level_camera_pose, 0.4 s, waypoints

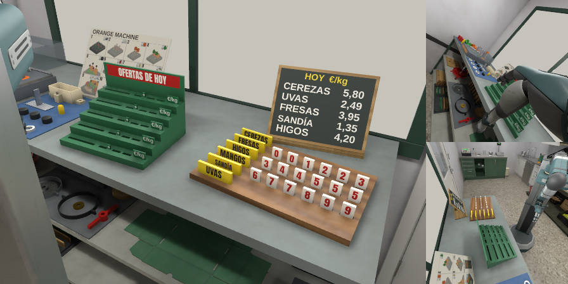R -428 393 627, -17 88 44, -24 -47 85, 96, tips 15 -12 123, 21 106 124, 4 106 125. Base. Camera 567, 1 49 87, 100 -2 0
R393598407483588544476453585096t500500500i500500500m500500500 B500500500

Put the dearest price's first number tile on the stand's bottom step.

R393598407483588543476453585096 B601490381
